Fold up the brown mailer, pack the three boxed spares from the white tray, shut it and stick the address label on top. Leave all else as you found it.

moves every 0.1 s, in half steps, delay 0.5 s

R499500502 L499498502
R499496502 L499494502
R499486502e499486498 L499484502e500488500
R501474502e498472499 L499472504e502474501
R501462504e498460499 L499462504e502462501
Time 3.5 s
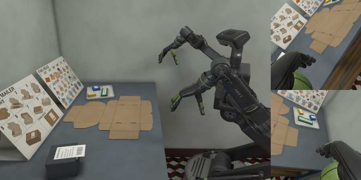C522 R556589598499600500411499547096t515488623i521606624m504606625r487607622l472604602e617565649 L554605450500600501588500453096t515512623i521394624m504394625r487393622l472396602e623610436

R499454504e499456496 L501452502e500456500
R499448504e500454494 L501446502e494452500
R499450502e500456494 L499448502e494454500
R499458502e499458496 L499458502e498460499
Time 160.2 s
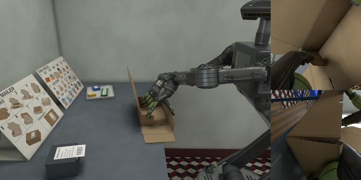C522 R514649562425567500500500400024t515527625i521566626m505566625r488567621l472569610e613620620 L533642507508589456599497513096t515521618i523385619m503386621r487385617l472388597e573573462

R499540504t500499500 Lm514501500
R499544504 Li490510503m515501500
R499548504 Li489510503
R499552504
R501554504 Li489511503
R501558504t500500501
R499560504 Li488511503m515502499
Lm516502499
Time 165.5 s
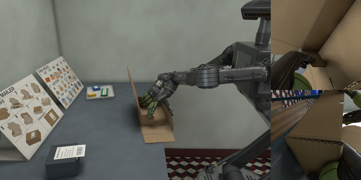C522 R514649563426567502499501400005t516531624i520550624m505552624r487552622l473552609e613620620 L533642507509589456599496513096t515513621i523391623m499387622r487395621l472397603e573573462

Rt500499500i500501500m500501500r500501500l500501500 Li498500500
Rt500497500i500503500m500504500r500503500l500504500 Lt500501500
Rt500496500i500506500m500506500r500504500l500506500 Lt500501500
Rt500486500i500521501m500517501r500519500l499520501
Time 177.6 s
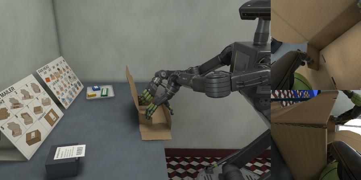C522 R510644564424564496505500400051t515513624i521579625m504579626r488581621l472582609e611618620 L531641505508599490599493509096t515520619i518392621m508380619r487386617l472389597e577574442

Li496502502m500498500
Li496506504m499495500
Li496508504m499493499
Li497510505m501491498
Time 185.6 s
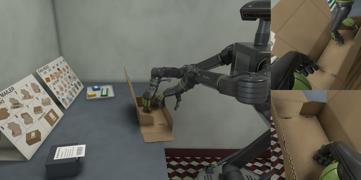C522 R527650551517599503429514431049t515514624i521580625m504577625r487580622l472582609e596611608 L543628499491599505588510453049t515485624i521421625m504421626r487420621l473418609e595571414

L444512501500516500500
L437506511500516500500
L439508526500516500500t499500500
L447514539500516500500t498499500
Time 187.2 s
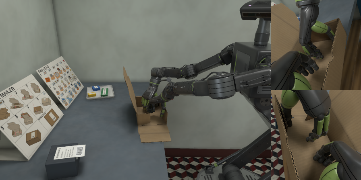C522 R526650551516599503429514431050t515514624i521579625m505579624r487580622l472582609e597610608 L531646525496600505566507426048t512483624i521421625m504421625r487419622l473418609e578574440

L487448407520506516500t500502500
L503466418519508514500t498501500
L512482429518510511500
L516488436516508511500
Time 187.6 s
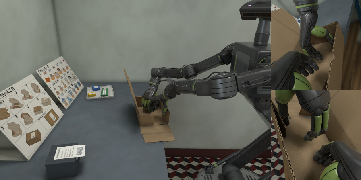C522 R526650551516599503429514431049t515514624i521579625m505578624r487580622l472582609e596610608 L530640519491599511564514425048t517484624i521421625m504421625r487420622l473418609e582572431

L516498442516506511500e564548441
L522512446516506511500e572576445
L524516444516504511500
L524516446516504511500
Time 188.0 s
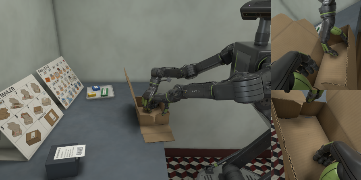C522 R526650551516599503429514431049t515514624i522579625m504578624r487580622l472582609e597610608 L530632501481595526557532425050t516485624i521421625m504421625r487420622l473418609e594568414

L522520450516504511500
L520522452518504511500
L520522452518502511500
L522528450518502511500
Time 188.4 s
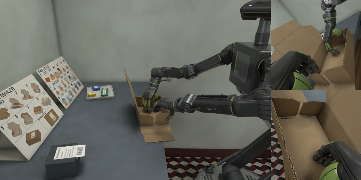C522 R526650551516599503429514431049t515514624i522579625m504578624r487580622l472582609e597610608 L535633488474589538552546428050t516485624i521421625m504420625r487420622l473418609e610581403

L522536450521504512500
L520542452523504515500
L515560463526500518500e546592534
L508574479528500518500e537614558
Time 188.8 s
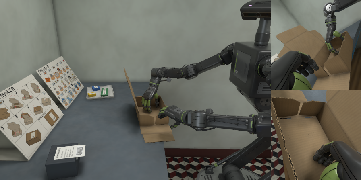C522 R526650551516599503429514431049t515514624i522579625m504578624r487580622l472582609e597610608 L540637477468581549545559433050t516485624i521421625m504421625r487420622l473418609e625594398

L504558493520500512500e521580550
L499522502e504530522
hold
L499502504
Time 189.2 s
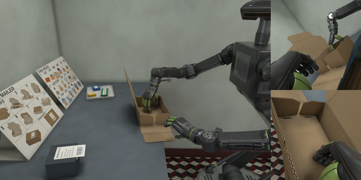C522 R527650551516599503429514431049t515514624i522579625m504579624r487580622l472582609e597610608 L544645467460567562536574443050t516485624i521421625m504420625r487420622l473418609e636609401

L499502504
hold
hold
L498502506
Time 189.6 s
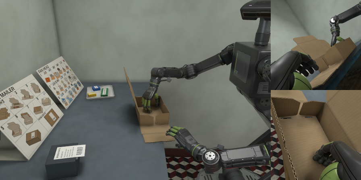C522 R527650551516599503429514431049t515514624i522579625m504579624r487580622l472582609e597610608 L545652466457559568532581450050t516486624i521421625m504420625r487420622l473418609e639619408

Rm500519504
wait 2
L488502521
L476506541e484528529
Rm499519504 L470506548e481536538
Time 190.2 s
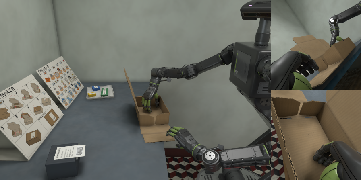C522 R527650551516599503429514431049t515514624i522579625m504579624r487580622l472582609e597610608 L545653467457559568532581450050t516486624i521421625m504420625r487420622l473418609e639619408

L471500544499500498500e481526532
L477468531490504493500e477492500
L484432520479508488500e471458469
L485418525473510486500e460436459
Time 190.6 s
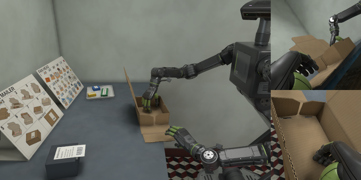C522 R526650551516599503429514431049t515514624i522579625m504579625r487580622l472582609e597610608 L542654473457559568532581450050t516486624i521421625m504420625r487420622l473418609e637622411

L484424535471510484500e444422463
L486432542469508483500e437418472
L489444545469506483500t499499501e438424484
L493454548469504483500
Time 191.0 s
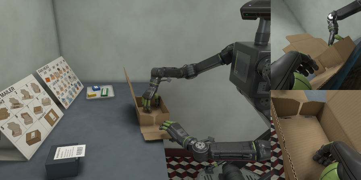C522 R526650551516599503429514431049t515514624i522579625m504578624r487580622l472582609e597610608 L538647478462566565534575443050t515486624i521421625m504420625r487420622l473418609e631621411

L492458552469504485500
L490464557469504485500t500497500
L491470562467504484500
L492476566467504484500t501496499
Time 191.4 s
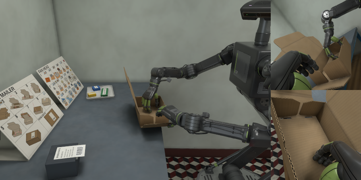C522 R526650551516599503429514431049t515514624i522579625m504578625r487580622l472582609e597610608 L536633486475583550538555426052t515487624i521421625m504420625r487420622l473418609e618604406

L489480574469502485500
Rm499520504 L490488580468500487500
L493496577468500487500
L497500549481500493500
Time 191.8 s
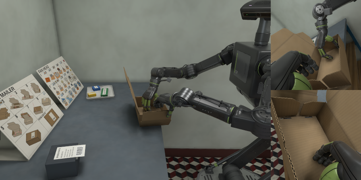C522 R526650551516599503429514431049t515514624i522579625m504578625r487580622l472582609e597610608 L535625498489596526540528413051t514487625i521421625m504420625r487420622l473418609e603594411

L499500510496500499500
L502500463513500506500
L506500429526498511500
L505494408530494513500e576512409
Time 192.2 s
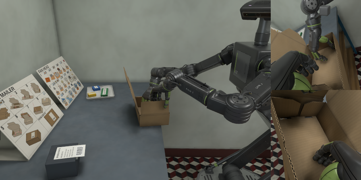C522 R526650551516599503429514431049t515514624i522579625m504578625r487580622l472582609e597610608 L533624512498600505541505409050t515485624i521421625m504420625r487420622l473418609e586588428

L505484402524492511500
Rm499521503 L503474401518488509500
L503472409513486506500t500501500
L501482446
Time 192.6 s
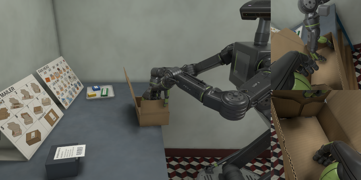C522 R526650551516599503429514431049t515514624i522579625m504578625r487580622l472582609e597610608 L534624506495599512542513410049t515485624i521421625m504420625r487420622l473418609e591590422

L498496485502498501500
hold
L497500503
hold
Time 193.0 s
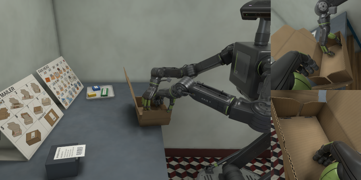C522 R526650551516599503429514431049t515514624i522579625m504579625r487580622l472582609e597610608 L535618485485596526547530417049t515484624i521421625m504420625r487420622l473418609e608589405

hold
hold
L498498499
hold
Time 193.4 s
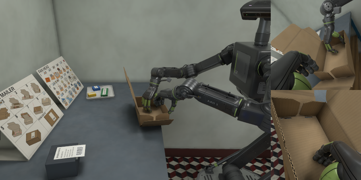C522 R527650551516599503429514431049t515514624i522579625m504579624r487580622l472582609e597610608 L535618483485595526548531418050t515485624i521421625m504420625r487420622l473418609e610589404

hold
Rm499520504
hold
L489506487502500507500t500488500i500512500m500512500r500512500l500512500
L473516457507500519500
L462528435509500526500t500499500i500501500m500501500r500505499l500505500
